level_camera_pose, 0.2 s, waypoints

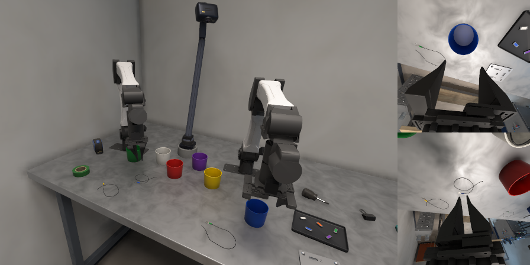R -215 427 751, 12 95 -28, 98 -7 20, 13. L 210 393 487, -1 100 -3, 96 1 -27, 75. Camera 507, 2 37 93, 100 -6 0
R446607438512595472598493520013 L553598372499600497596501473075

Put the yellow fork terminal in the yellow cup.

R438609432514594470596493526013
